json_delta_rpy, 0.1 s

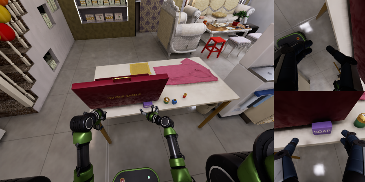R 570 -153 76, 84 2 -55, 3 -100 0, 116, tips 0 -67 145, 12 66 147, -12 66 147. L 445 190 173, 17 0 -99, 89 -42 15, 37, tips 0 28 145, 12 -26 147, -12 -27 146. Base. Head -6 49. Camera 110 -8 847, 65 -7 -75, -10 -100 0

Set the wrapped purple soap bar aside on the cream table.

{}
